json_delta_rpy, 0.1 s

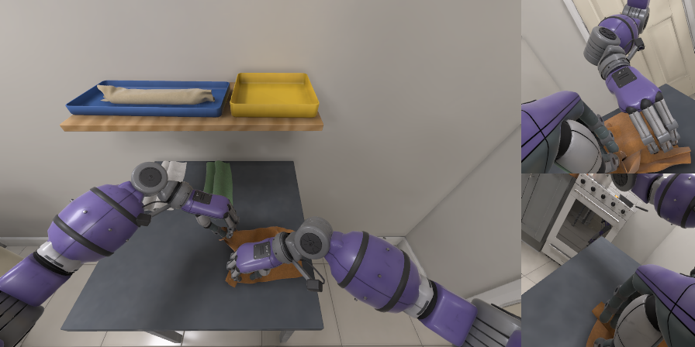R 345 36 18, -1 23 -97, -3 97 23, 20, tips 15 30 123, 21 64 125, 4 65 125, -13 63 122. L 427 91 87, -14 -24 -96, -4 97 -24, 0, tips 16 -42 123, 21 -56 125, 5 -55 125, -13 -52 122. Base. Head 0 45. Camera 166 0 561, 71 0 -70, 0 -100 0

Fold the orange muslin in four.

{"right": {"position": {"x": -0.1, "y": 0.6, "z": -0.6}, "rotation": {"roll": -1.4, "pitch": 0.0, "yaw": 0.1}, "grip": 0.19, "thumb": {"thumb_x": -0.3, "thumb_y": -2.5, "thumb_z": 0.6}, "index": {"index_x": 0.0, "index_y": 2.5, "index_z": 0.0}, "middle": {"middle_x": 0.0, "middle_y": 1.7, "middle_z": 0.0}, "ring": {"ring_x": 0.0, "ring_y": 3.3, "ring_z": 0.1}}}
